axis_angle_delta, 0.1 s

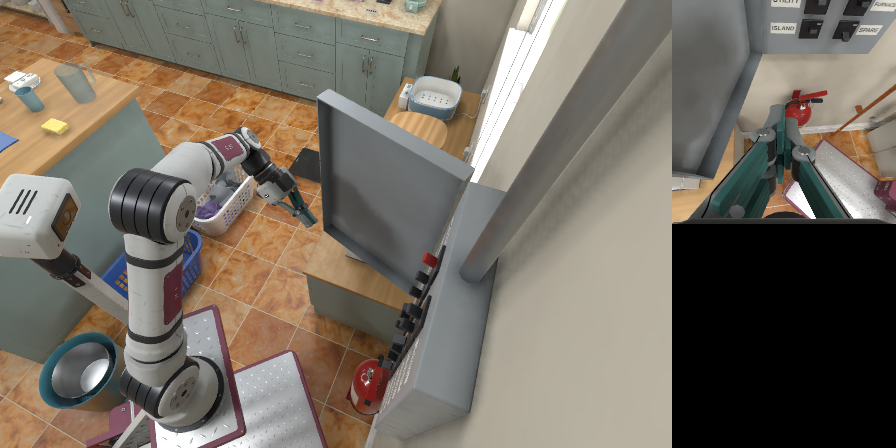R 534 246 1278, 41 -62 -67, -78 -62 10, 0. Camera 402 -271 2028, 22 53 -82, 93 -38 0

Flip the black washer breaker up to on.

position: 0.2 -5.5 0.2; rotation: -0.42 -0.38 -0.82 1.8; gripper: 0.0
